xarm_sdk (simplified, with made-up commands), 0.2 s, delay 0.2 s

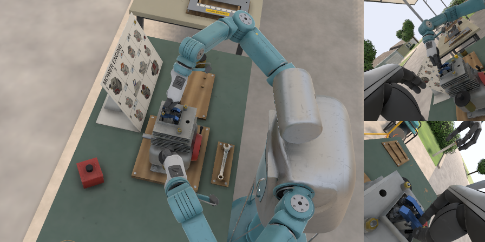R 537 -99 1038, 30 0 -96, 9 100 3, 1, tips 15 36 124, 16 58 126, 7 45 63. L 479 211 1127, 13 -32 -94, -35 87 -34, 82, tips 15 2 125, 21 -96 126, 4 -96 125. Base. Camera 459 779 2169, 1 -59 -81, -99 -14 9
right.set_servo_cartesian([537.2, -99.4, 1037.9, 178.3, 17.1, 174.4])
right.set_gripper_position(6)
right.move_thumb(15.3, 35.9, 124.2)
right.move_index(15.7, 58.4, 125.9)
right.move_middle(6.7, 44.9, 63.3)
left.set_servo_cartesian([479.1, 211.2, 1127.4, -160.0, 0.1, -158.1])
left.set_gripper_position(730)
left.move_thumb(15.0, 1.8, 124.6)
left.move_index(20.7, -95.6, 125.7)
left.move_middle(4.1, -95.7, 125.5)
base.move(0.0, 0.0, 0.0)

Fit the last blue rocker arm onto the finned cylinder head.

right.set_servo_cartesian([537.3, -99.5, 1030.9, 178.4, 17.1, 174.4])
right.set_gripper_position(0)
right.move_thumb(16.1, 43.4, 121.9)
right.move_index(16.8, 50.8, 123.5)
right.move_middle(6.7, 44.9, 63.4)
left.move_thumb(15.0, 2.2, 124.8)
left.move_index(20.7, -95.8, 125.7)
left.move_middle(4.1, -96.2, 125.5)
